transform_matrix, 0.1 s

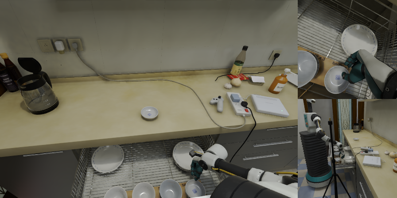R 200 -489 672, -26 43 -86, 72 -50 -47, 24, tips 15 26 124, 21 66 126, 4 65 125, -13 67 121, -28 68 109. Base. Head -38 37. Camera 69 -59 1487, 62 -49 -62, -61 -79 1
matrix: 0.639 0.724 -0.260 0.200 0.747 -0.504 0.434 -0.489 0.183 -0.472 -0.862 0.672; gripper: 0.024; thumb: 0.015 0.026 0.124; index: 0.021 0.066 0.126; middle: 0.004 0.065 0.125; ring: -0.013 0.067 0.121; little: -0.028 0.068 0.109
base: 0.000 0.000 0.000
head: -0.661 0.644

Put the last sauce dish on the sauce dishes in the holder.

matrix: 0.646 0.720 -0.256 0.203 0.741 -0.509 0.437 -0.488 0.185 -0.472 -0.862 0.697; gripper: 0.023; thumb: 0.015 0.025 0.124; index: 0.021 0.064 0.125; middle: 0.003 0.065 0.125; ring: -0.013 0.064 0.121; little: -0.027 0.068 0.109
